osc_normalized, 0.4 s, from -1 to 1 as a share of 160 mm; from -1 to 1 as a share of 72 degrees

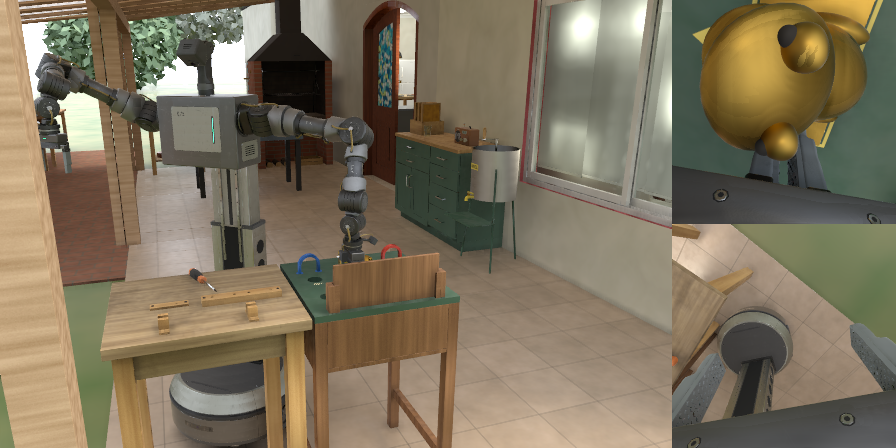R 500 -332 404, 0 0 -100, 0 -100 0, 110. L 202 659 17, -2 -2 -100, 76 64 -3, 8. Base. Camera 1910 1307 747, -89 -37 -28, -38 92 -1

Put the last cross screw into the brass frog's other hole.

[0.000, 0.000, 0.000, 0.000, 0.000, 0.000, -1.00, 0.000, 0.000, 0.045, 0.000, 0.000, 0.000, 0.74, 0.000, 0.000, 0.000]
